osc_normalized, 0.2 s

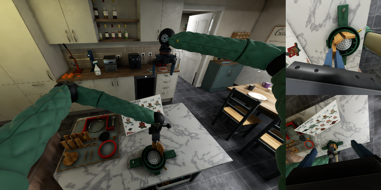R 760 -208 571, 0 0 -100, 0 -100 0, 110. L 539 -137 172, 0 0 -100, -98 19 0, 9. Base. Camera 156 -13 823, 82 -8 -56, -10 -99 0

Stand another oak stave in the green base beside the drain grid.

[0.000, 0.000, 0.000, 0.000, 0.000, 0.000, -1.00, 0.008, 0.000, -0.072, -0.008, 0.002, -0.003, 1.00, 0.000, 0.000, 0.000]
